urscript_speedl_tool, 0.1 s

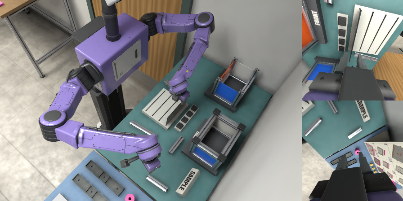R -1 941 287, 1 100 0, 54 0 -84, 38. L 168 1075 688, 15 97 19, -77 0 63, 30. Base. Camera 1239, 1 84 54, 100 -1 0

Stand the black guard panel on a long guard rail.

speedl(in_tool([0.000, 0.000, 0.000, 0.00, 0.00, 0.00]), a=5) # right
rq_move(153) # right
speedl(in_tool([0.010, -0.012, 0.082, 0.00, 0.00, 0.00]), a=5) # left
rq_move(174) # left
set_base([0.000, 0.000, 0.00])
